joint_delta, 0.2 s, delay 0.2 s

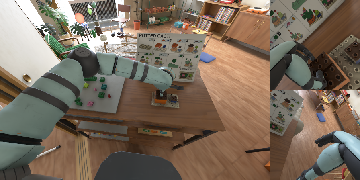R joints 112 97 -66 107 -132 124 -164, 448 -368 377, -8 3 -100, 90 -42 -8, 81, tips 13 -10 103, 18 89 104, 3 90 105. L joints 102 20 -93 85 87 -77 119, 505 -98 49, -14 -9 -99, -99 2 14, 16, tips 14 -19 91, 14 -58 92, 6 -37 53. Torso joints 231. Base. Head 7 43. Camera 147 8 500, 62 9 -78, 12 -99 -2

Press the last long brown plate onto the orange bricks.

R500499500499500500500500t500500500 L498497500492502500499485t500496499i501505499m500500500 B500500500 E500500
